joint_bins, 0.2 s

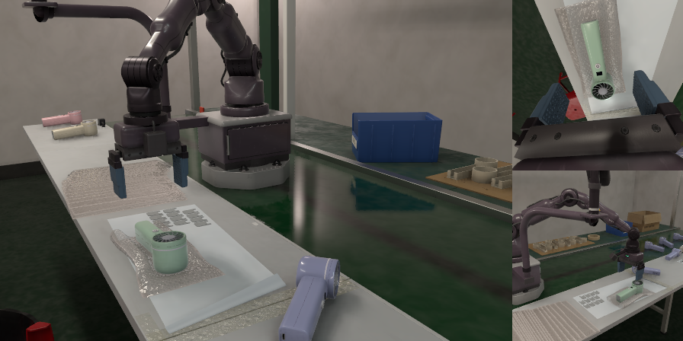R joints 45 56 -1 66 1 58 -47, 373 -379 880, 0 0 -100, -2 100 0, 94. Camera 1130 -602 1114, -84 47 -27, 49 87 -2

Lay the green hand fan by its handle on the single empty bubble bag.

done
